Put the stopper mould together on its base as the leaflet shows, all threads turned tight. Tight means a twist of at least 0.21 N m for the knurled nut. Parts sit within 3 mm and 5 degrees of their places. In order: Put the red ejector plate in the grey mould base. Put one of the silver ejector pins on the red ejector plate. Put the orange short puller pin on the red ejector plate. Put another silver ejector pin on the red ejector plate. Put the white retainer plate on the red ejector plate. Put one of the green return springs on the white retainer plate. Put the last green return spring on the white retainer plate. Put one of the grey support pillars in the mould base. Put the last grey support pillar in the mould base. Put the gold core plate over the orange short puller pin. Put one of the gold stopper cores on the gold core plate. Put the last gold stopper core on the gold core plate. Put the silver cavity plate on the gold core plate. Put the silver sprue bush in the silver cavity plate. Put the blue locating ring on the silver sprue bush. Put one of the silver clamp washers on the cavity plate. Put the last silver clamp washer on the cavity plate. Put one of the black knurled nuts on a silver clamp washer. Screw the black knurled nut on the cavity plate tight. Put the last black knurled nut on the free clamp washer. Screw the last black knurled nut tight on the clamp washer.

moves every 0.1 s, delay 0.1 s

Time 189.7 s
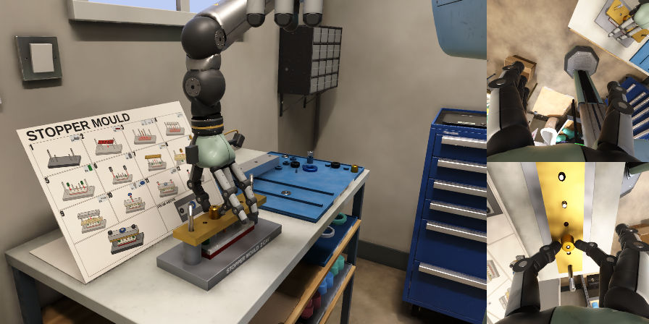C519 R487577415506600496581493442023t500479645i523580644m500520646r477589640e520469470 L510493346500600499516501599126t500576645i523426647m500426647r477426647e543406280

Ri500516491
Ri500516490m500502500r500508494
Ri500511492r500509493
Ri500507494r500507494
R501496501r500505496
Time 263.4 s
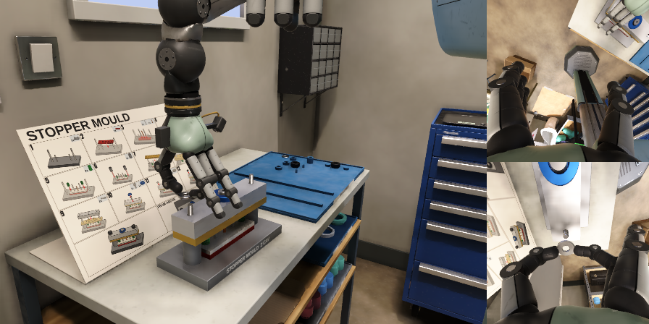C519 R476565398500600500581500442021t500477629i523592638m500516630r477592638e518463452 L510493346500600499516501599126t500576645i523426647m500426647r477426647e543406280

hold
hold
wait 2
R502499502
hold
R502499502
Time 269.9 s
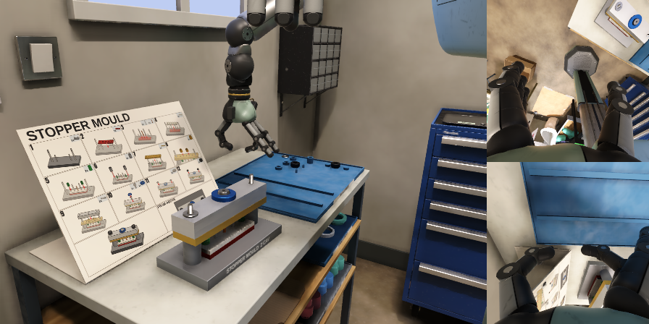C519 R501574504500600500591500459038t500471629i523603629m500527630r477603629e559458526 L511493347500600499516501599126t500576645i523426647m500426647r477426647e543407280

R521508549500497500500e528510515
R523509549e524505512
R523509547500498501500e524506511
R525508547501497500500e524510510
R527508547501497500500e522506508
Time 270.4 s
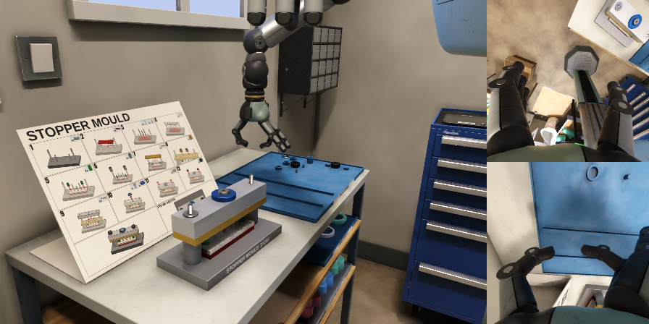C519 R513579531500600499593500464038t500471629i523603629m500527630r477603629e574463533 L511493347500600499516501599126t500576645i523426647m500426647r477426647e543407280

R527507546500497500500
R527508545500497500500
R528508544501497500500e516509504
R529508545501498500500e513509503
R529508545501498500500
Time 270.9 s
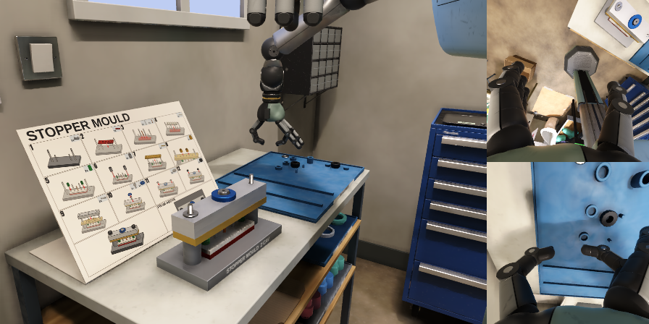C519 R528584556501600500595499469038t500471629i523603629m500527630r477603629e584466536 L510493347500600499516501599126t500576645i523426647m500426647r477426647e543407280

R526508543500497500500
R524510538500497500500
R518511530
R513513519
R508514509501499500500
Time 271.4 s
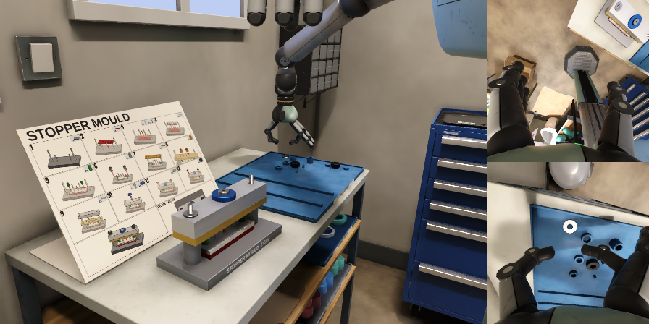C519 R541590577501600499596499473038t500471629i523603629m500527630r477603629e582471535 L511493347500600499516501599126t500576645i523426647m500426647r477426647e543407280

R504511503
R501506500
hold
hold
hold
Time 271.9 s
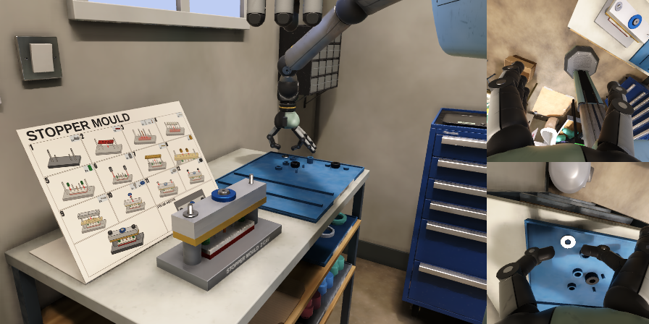C519 R542595579501600500597499474038t500471629i523603629m500527630r477603629e581474534 L511493347500600499516501599126t500576645i523426647m500426647r477426647e543407280

hold
hold
R500498497
hold
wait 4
R501505498
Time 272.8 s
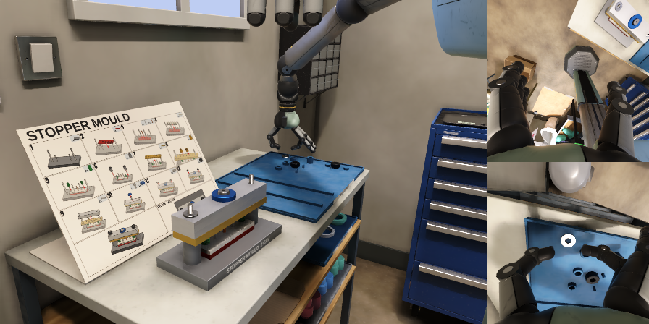C519 R542595578501600500596499474038t500471629i523603629m500527630r477603629e581474534 L511493347500600499516501599126t500576645i523426647m500426647r477426647e543406280

R501511497500501500500
R501513497
R501512497
R502508499501500501500
R501504499
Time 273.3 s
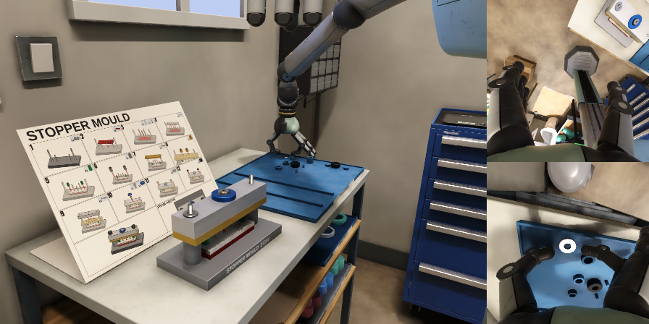C519 R542601577501600500596499473038t500471629i523603629m500527630r477603629e579478532 L510493347500600499516501599126t500576645i523426647m500426647r477426647e543406280

R501501499
hold
Rm500500501
hold
Rt500502500m500499501
Rt500505500m500496501
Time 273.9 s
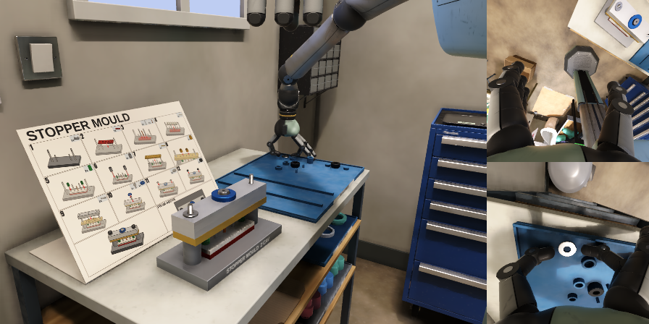C519 R542602578501600500596500473038t500472629i523603629m500527630r477603629e579479532 L510493347500600499516501599126t500576645i523426647m500426647r477426647e543406280

hold
Rm500495500
Rt500503500m500495500
Rm500495500
Rt500502500m500495500
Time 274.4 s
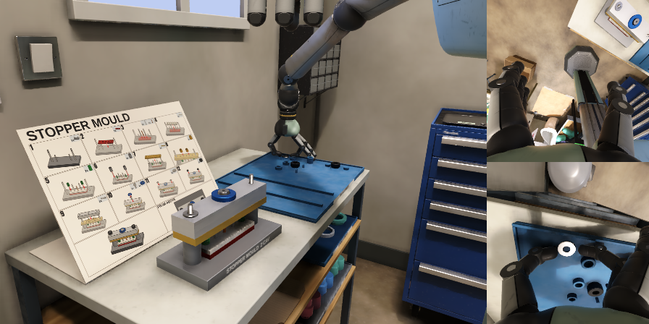C519 R542602578501600500596500473027t500477629i523603629m500521630r477603629e579479532 L511493347500600499516501599126t500576645i523426647m500426647r477426647e543406280

Rt500502500m500495500
Rt500503500m500496500
Rt500503500m500496500
Rt500499500m500499500
Rt500501499i500497503m500496498r500498502
Rt500502499i500494505m500495498r500494505
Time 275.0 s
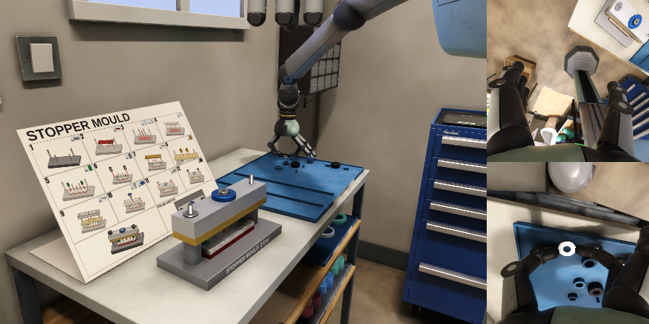C519 R542602578500600500596500473022t500478629i523602629m500518630r477602630e579479532 L511493347500600499516501599126t500576645i523426647m500426647r477426647e543406280

Rt500503499i500494505m500495498r500492506
R501499499i500494505r500493506
Ri500494505
Rt500504499i500493505r500494505
Ri500493505r500493506
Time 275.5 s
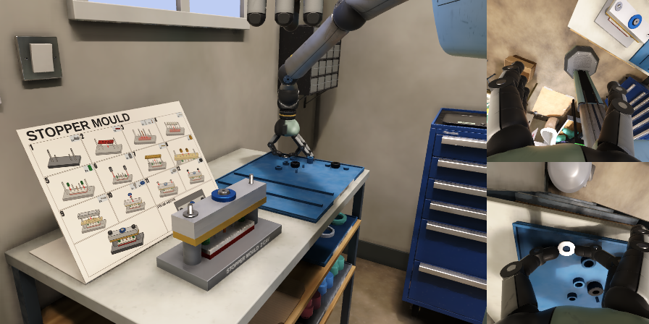C519 R542602578501600500596499473021t500478629i523593637m500517630r477599633e578479532 L511493347500600499516501599126t500576645i523426647m500426647r477426647e543406280

R500496499
R500493499t500503499i500496502r500493505
R500490500
R501489499i500498501r500496503
R502488499i500496502r500495503
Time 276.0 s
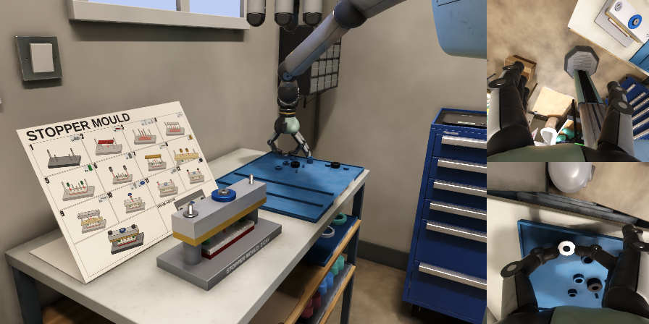C519 R542599578501600500596499473021t500478629i523586641m500517630r477591638e580476533 L510493347500600499516501599126t500576645i523426647m500426647r477426647e543406280

R500486498
R498478494500501500500t500504498m500495498r500499501
R496470488r500498501
R490471476500502500500
R483477464500503500500r500500499
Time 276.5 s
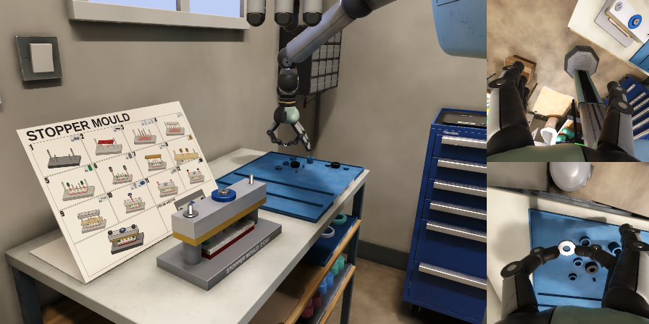C519 R539587572500600501596500471021t500479629i523583643m500517630r477586642e587468537 L511493347500600499516501599126t500576645i523426647m500426647r477426647e543406280

R478484456500503500500r500499500
R477489451499503500500r500497501
R476491450499503500500
R477491451500504500500
R478491450500504500500
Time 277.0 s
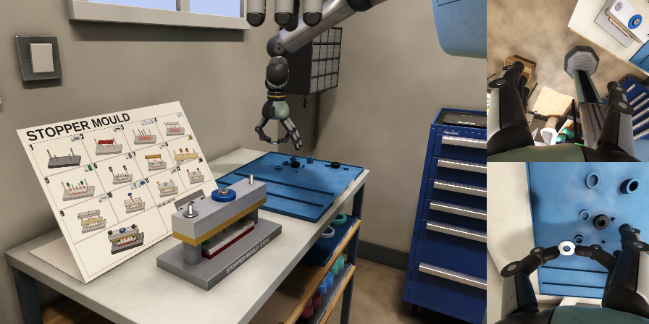C519 R526581547500600501594500465021t500479629i523583643m500517630r477583642e586465537 L510493347500600499516501599126t500576645i523426647m500426647r477426647e543406280

R479491449499504500500
R481492449499503500500
R483492449499503500500
R484491448500504500500
R484491447500504500500e473500490
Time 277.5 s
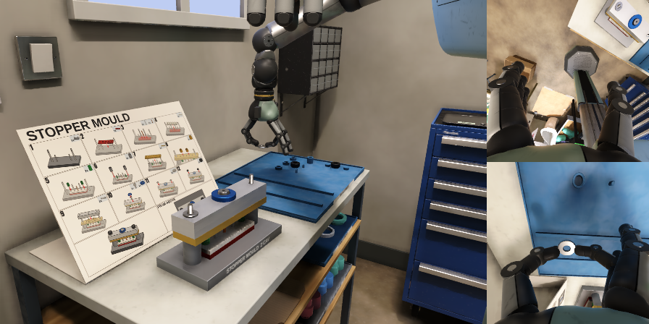C519 R515576519500600500591500458021t500479629i523583643m500517630r477583642e576466534 L511493347500600499516501599126t500576645i523426647m500426647r477426647e543406280

R486491447500503499500e471499488
R488491447499503500500e471500487
R490492446499504500500
R492491446500504500500
R494491446500503500500
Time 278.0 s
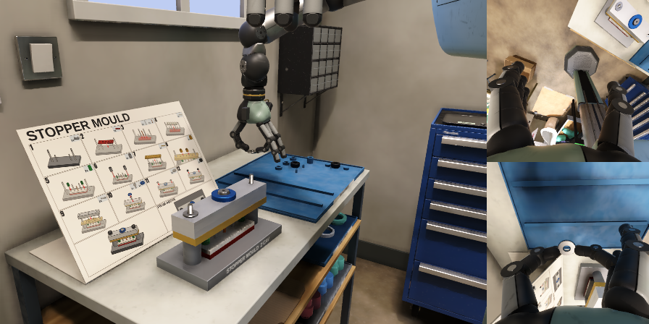C519 R507572490500600500588500452021t500479629i523583643m500517630r477583642e561466527 L510493347500600499516501599126t500576645i523426647m500426647r477426647e543406280

R495491446500503500500
R496491446500504500500
R498492445500504500500e467501473
R500492445500503500500
R501491447500503500500e468496468
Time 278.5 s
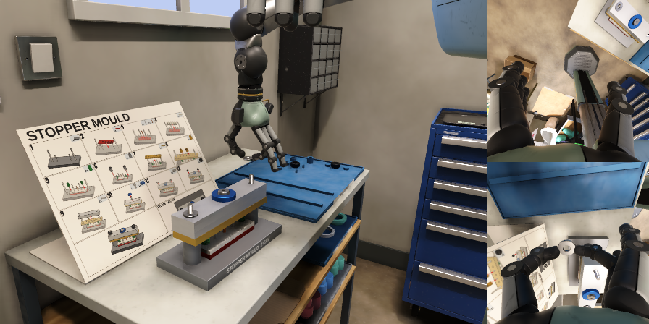C519 R505568461500600501584501446021t500479629i523583643m500517630r477583642e544467514 L510493346500600499516501599126t500576645i523426647m500426647r477426647e543406280

R502492451500503500500e470490468
R502493458500503500500e475493470
R502495468e481494475
R502496478499501500500e487491482
R502498488500501500500e491493487
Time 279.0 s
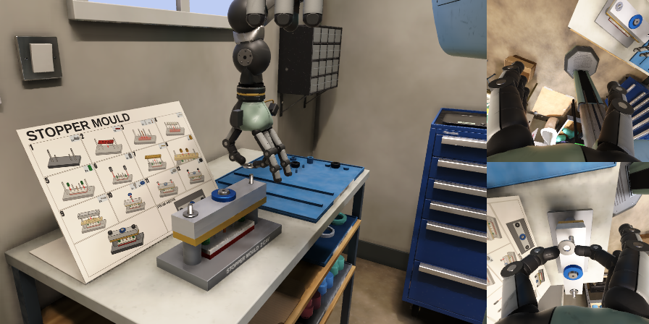C519 R505565440500600501582501443021t500479629i523583643m500517630r477583642e532463500 L510493346500600499516501599126t500576645i523426647m500426647r477426647e543406280

R501498494500501500500
hold
hold
hold
hold
hold
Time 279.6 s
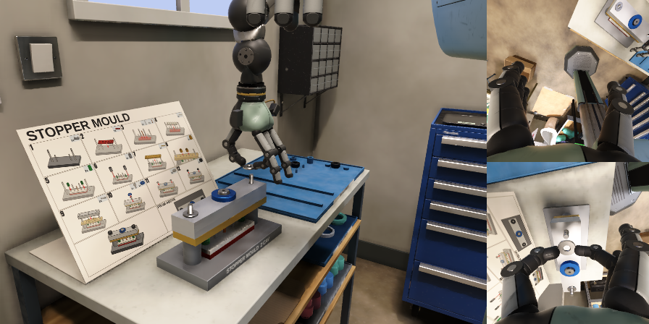C519 R505565438500600501581501442021t500479629i523583643m500517630r477583642e531462498 L510493346500600499516501599126t500576645i523426647m500426647r477426647e543407280

R501500501
R502500502
R502500502
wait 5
R503503502
R504507504501500500500
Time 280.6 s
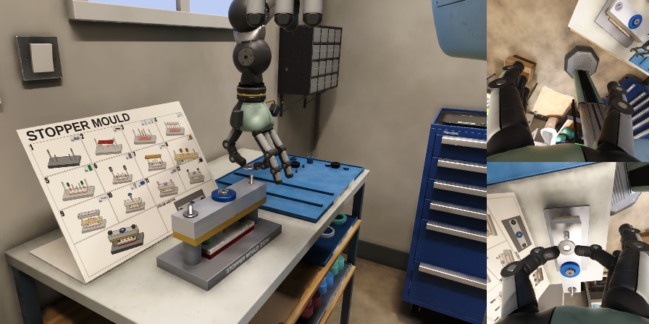C519 R505565438500600501581501442021t500479629i523583643m500517630r477583642e531462499 L510493346500600499516501599126t500576645i523426647m500426647r477426647e543407280

R504509505
R503508503
R502507501
R501507501
R501509501
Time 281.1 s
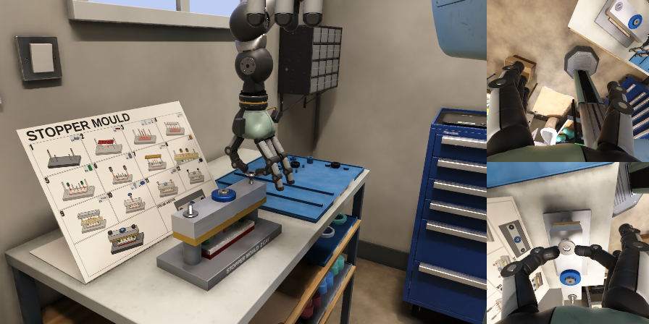C519 R506570440500600502581501442021t500479629i523583643m500517630r477583642e531465499 L510493346500600499516501599126t500576645i523426647m500426647r477426647e543407280

R501510500
R501508500
R501504500
hold
R501500501
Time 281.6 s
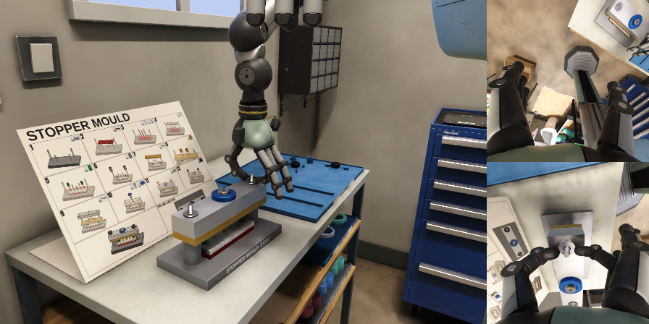C519 R506574440500600502581501442021t500479629i523583643m500517630r477583642e531468498 L510493346500600499516501599126t500576645i523426647m500426647r477426647e543407280

hold
hold
Rt500503499m500496499
Rt500501500m500499500
Rt500499500m500501500
hold
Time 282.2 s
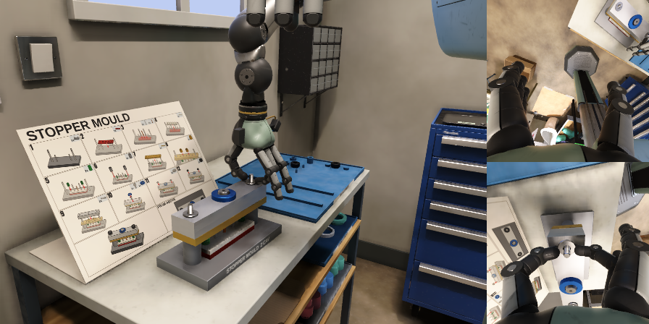C519 R506574440500600502581501442021t500479629i523583643m500517630r477583642e531468498 L510493346500600499516501599126t500576645i523426647m500426647r477426647e543407280

Rt500498500m500502500
Rt500496500i500508495m500505500r500508496
Rt500493500i500513492m500508500r500513492
Ri500515490m500508500r500514490
Rt500496500i500511492m500505500r500511492
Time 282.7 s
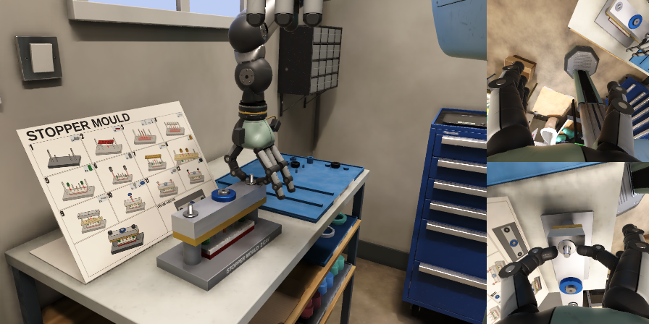C519 R506574440500600502581501442032t500474629i523592637m500523630r477592637e531468498 L510493346500600499516501599126t500576645i523426647m500426647r477426647e543407280

Ri500507494r500507494
Ri500505496r500504497
Rr500501499
Rr500503497
Rr500502498
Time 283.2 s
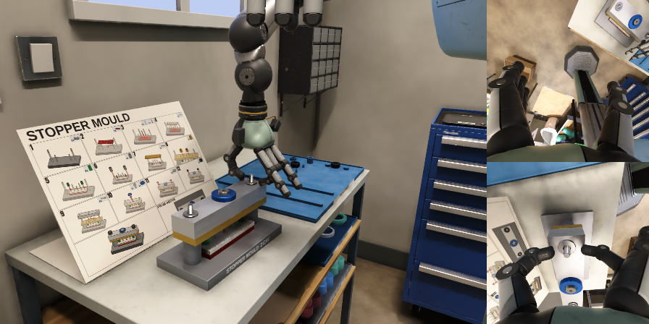C519 R506574440500600502581501442038t500471629i523603629m500527631r477601631e531468498 L510493346500600499516501599126t500576645i523426647m500426647r477426647e543407280

R502499500r500503498
R502494500r500503497
R501488500r500502498
R501483501
R501480501
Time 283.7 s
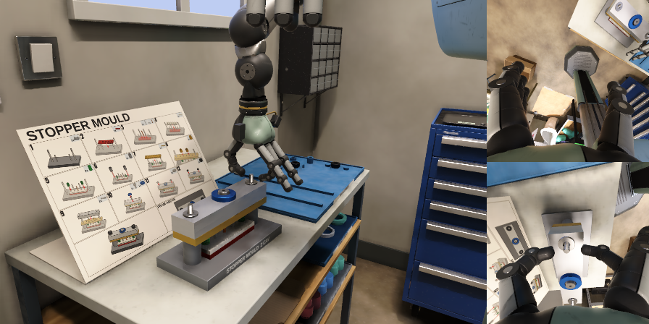C519 R506570440500600502581501442038t500471629i523603629m500527631r477603629e532465499 L510493346500600499516501599126t500576645i523426647m500426647r477426647e543407280

R501482500
R501487500
R502492500
R501495500
hold
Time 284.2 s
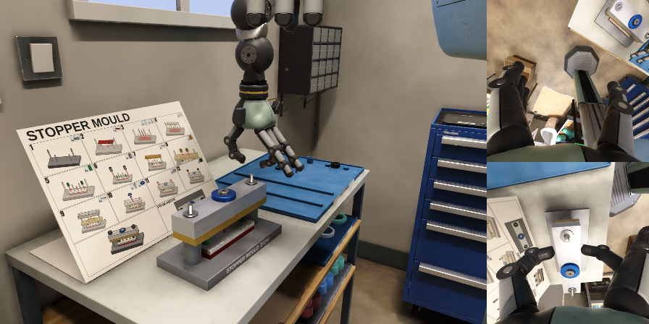C519 R506563440500600502581501442038t500471629i523603629m500527631r477603629e532462500 L510493346500600499516501599126t500576645i523426647m500426647r477426647e543407280

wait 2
Rt500499502m500502502
Rt500490510m500512510
Rt500475516m500529516
Rt500462514m500535513
Rt500465507m500529506
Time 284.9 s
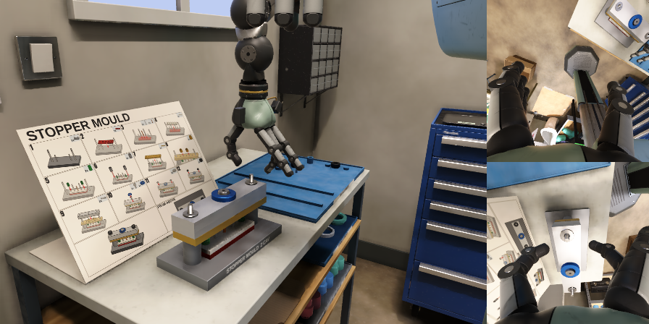C519 R506563440500600502581501442088t500449645i523603629m500554646r477603629e532462500 L510493346500600499516501599126t500576645i523426647m500426647r477426647e543407280

Rm500520500
Rt500488498
hold
hold
R502493503500499500500t500503499m500495500
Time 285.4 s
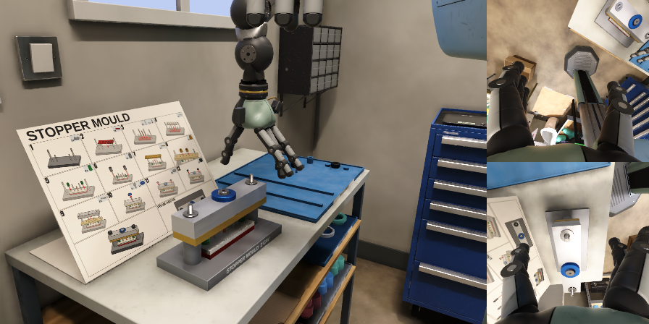C519 R506563440500600502581501442126t500425645i523603629m500574646r477603629e532462500 L510493346500600499516501599126t500576645i523426647m500426647r477426647e543407280

R504488508500498500500t500507500m500492500
R508493518500495500500t500510500m500490500
R512501529500491500500t500510500m500490500e515495521
R514506539500488500500t500509500m500490500
R516509544500486499500t500507500m500489500
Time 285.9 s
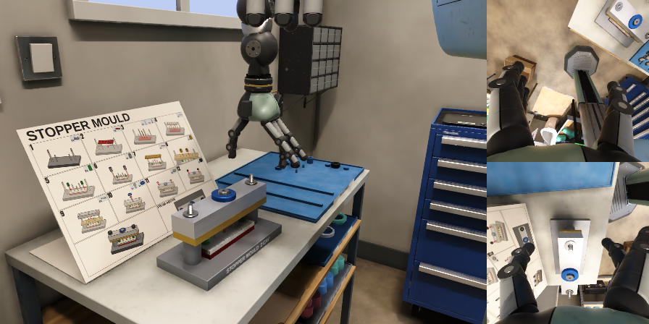C519 R510562452500600502588501453104t500438645i523603629m500560647r477603629e539459510 L510493346500600499516501599126t500576645i523426647m500426647r477426647e543406280

R518511547500485499500t500506500m500489500
R517511548500485500500t500506500m500489500
R518511547500485499500t500507499m500489500
R518510547500485499500t500508499m500489500e535499525
R518510548501485500500t500508500m500488500e535498522
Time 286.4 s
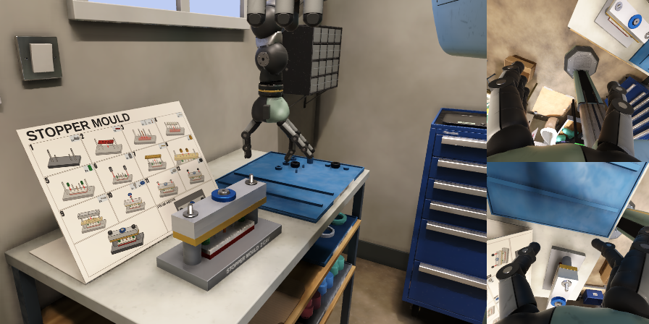C519 R520568478502600502598499480078t500447645i523603629m500543647r477603629e559460526 L511493347500600499516501599126t500576645i523426647m500426647r477426647e543406280

R518510548501485500500t500509500m500488500e536500520
R518511547500485499500t500509500m500490500e535501517
R517510547500485499500t500509500m500495500e535502515
R518510547500485500500t500509500m500496500e536507512
R518511547500485500500t500509500m500498500e536507511
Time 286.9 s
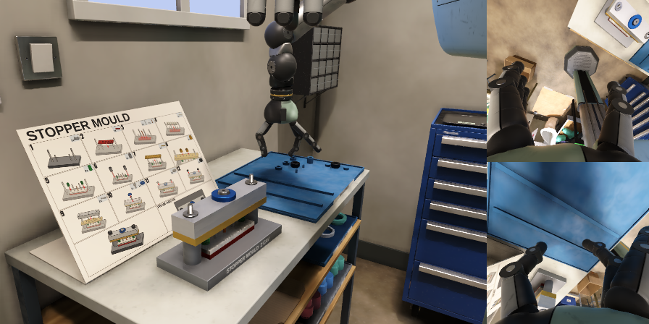C519 R530574504502600502600498509054t500459645i523603629m500530647r477603629e580461535 L510493347500600499516501599126t500576645i523426647m500426647r477426647e543406280

R518510547500485500500t500511500
R518510547500485499500t500502499m500495499r500499501
R518510547501485499500t500504499i500497503m500491498r500494505
R518510546500485500500t500502500i500500499m500501500r500499500
R518510546500485500500t500502500i500500499m500501500r500501499
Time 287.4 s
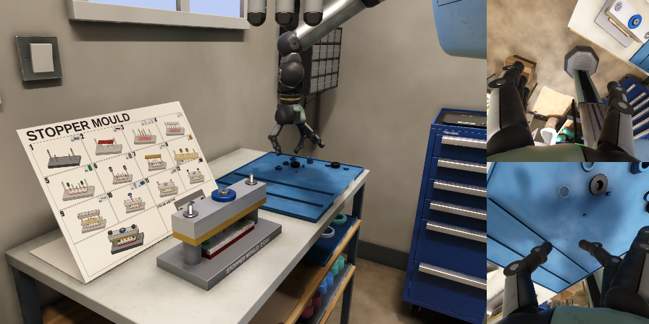C519 R540581530503600502593497537040t500466645i523601631m500524646r477599632e595463538 L510493347500600499516501599126t500576645i523426647m500426647r477426647e543407280

R517510545500485500500t500503500i500502498m500505501
R514511538500487499500
R511513529501490499500
R507514517501494500500
R504514507
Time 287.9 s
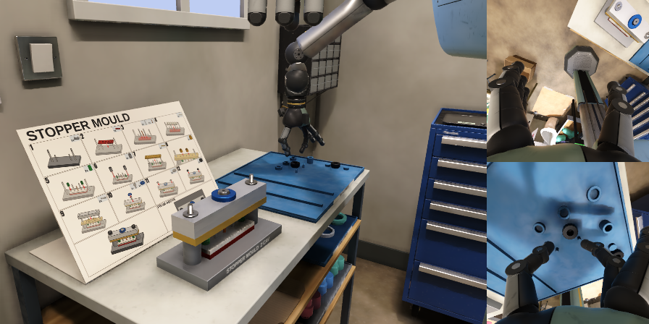C519 R547588549504600502583496555042t500469645i523603629m500529647r477603629e597464538 L511493347500600499516501599126t500576645i523426647m500426647r477426647e543407280

R502510501
R501505499e498506499
R501501499500499500500
hold
hold
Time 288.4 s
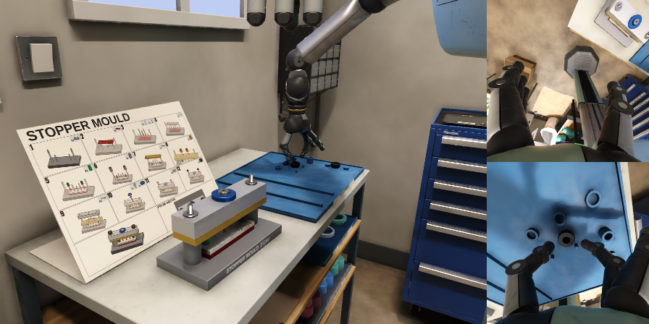C519 R547591549504600502583496556042t500469645i523603629m500529647r477603629e596466538 L511493347500600499516501599126t500576645i523426647m500426647r477426647e543406280

hold
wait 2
R500498498
R500498497
hold
hold
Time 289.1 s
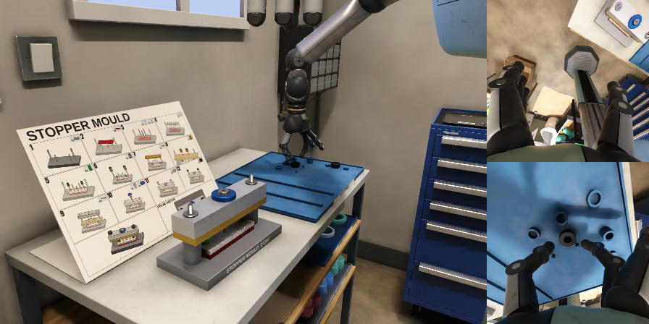C519 R547591549504600502583496556042t500469645i523603629m500529647r477603629e596466538 L511493347500600499516501599126t500576645i523426647m500426647r477426647e543406280

hold
R501499499
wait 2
R502504499
R502509499
R502511499
R501510499
R501507499
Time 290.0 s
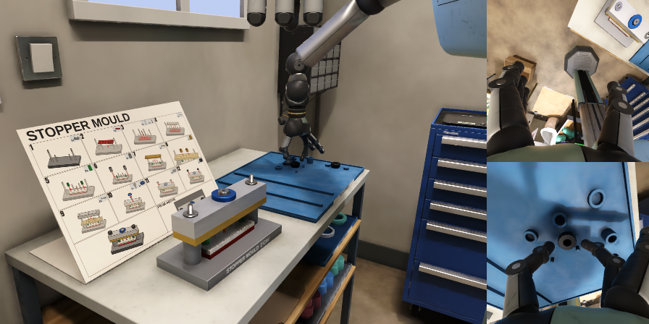C519 R547595549504600502583496556042t500469645i523603629m500529647r477603629e594468538 L511493347500600499516501599126t500576645i523426647m500426647r477426647e543406280

R501503499
hold
R501499499
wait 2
Rt500501500m500498500
Rt500504500m500495500
hold
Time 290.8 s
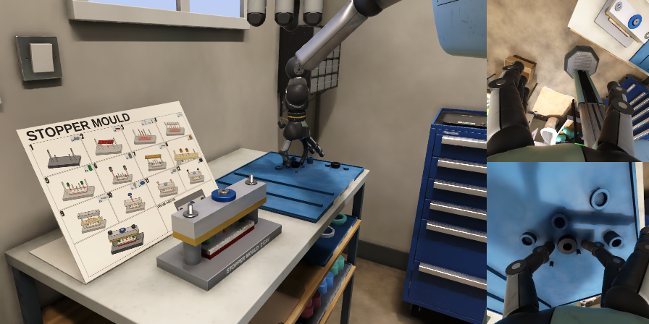C519 R547597549504600502583496556041t500469645i523603629m500528647r477603629e593469537 L510493347500600499516501599126t500576645i523426647m500426647r477426647e543406280

Rt500504500m500495500
Rt500504500m500495500
Rt500504500m500495500
Rt500504500m500499500
Rt500501500m500498499
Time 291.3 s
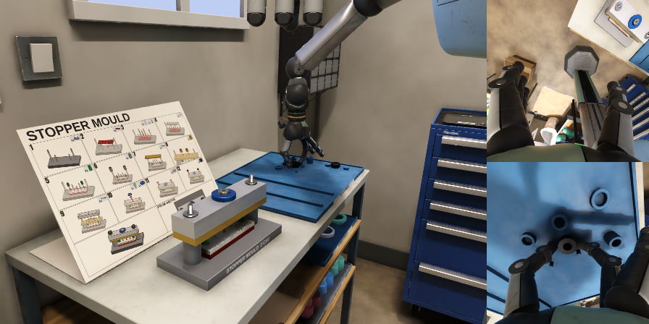C519 R547597549504600502583496556030t500475645i523603629m500522647r477603629e593469537 L511493347500600499516501599126t500576645i523426647m500426647r477426647e543406280

Rt500505499i500498502m500491497r500498502
Rt500509497i500494505m500483494r500494505
Rt500512496i500494505m500480493r500494505
Rt500512496i500494505r500494505
Rt500513496i500494505r500494505
Ri500493505r500493505
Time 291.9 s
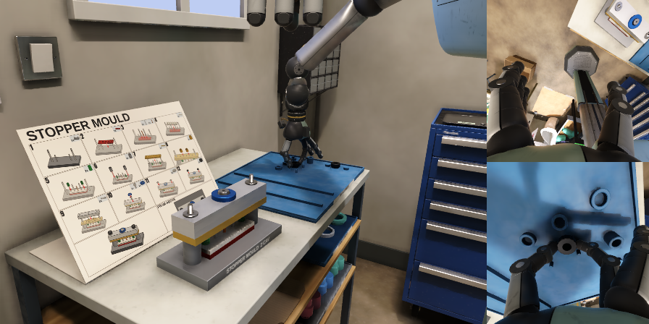C519 R547597549504600502583496556026t500476645i523596634m500520646r477596635e593469537 L511493347500600499516501599126t500576645i523426647m500426647r477426647e543406280

Ri500493505r500493505
R501498499i500493504r500494504
R501492499i500493504r500494504
R500483498
R497473494500498500500i500494503
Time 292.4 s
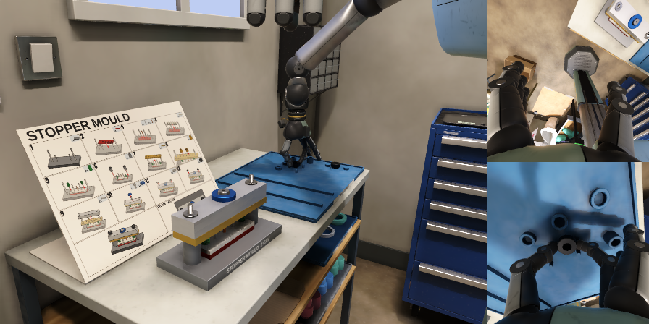C519 R547595549504600502583496556026t500476645i523586641m500520646r477587641e595467538 L510493347500600499516501599126t500576645i523426647m500426647r477426647e543406280

R493466488500496500500
R485470477500492500500i500495502
R477479465500488500500i500496502r500501499
R472487458499486500500
R470490457499485500500r500500499
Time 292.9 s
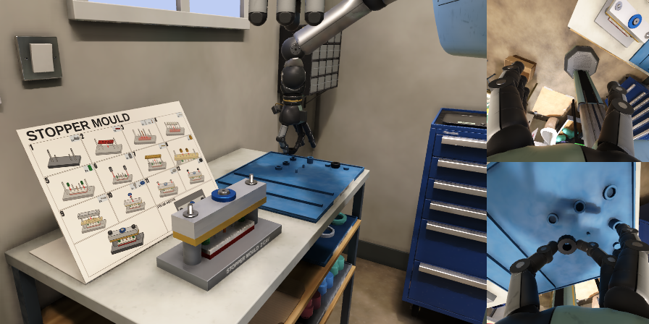C519 R539582537503600502574496568026t500476645i523579645m500520646r477585642e594464538 L511493347500600499516501599126t500576645i523426647m500426647r477426647e543406280

R470491457499484500500r500498501
R471490456499485501500r500496502e465499492
R472490456499485500500r500495502e463498490
R471490456499485500500e462498488
R472491456499485501500r500497501
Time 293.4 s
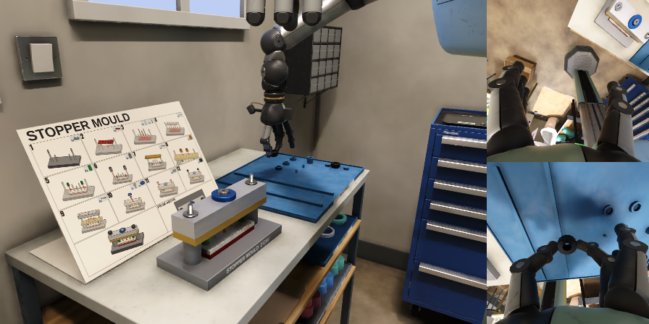C519 R521577514502600501551498586026t500476645i523578645m500520646r477580644e575464534 L511493347500600499516501599126t500576645i523426647m500426647r477426647e543406280

R472490457499484501500
R472490456499484501500
R473490454500485501500
R475491453500485500500
R477491453500484500500
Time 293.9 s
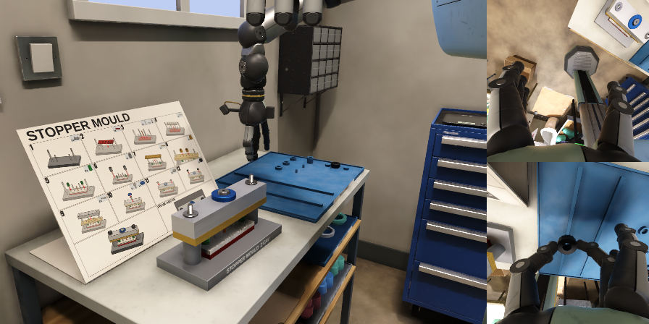C519 R505572490501600501523499597026t500476645i523578645m500520646r477579644e556464524 L510493347500600499516501599126t500576645i523426647m500426647r477426647e543406280

R479490452500484501500
R480490452499485501500e467495471
R482490452500485501500
R484491452500484501500
R486491449500484500500
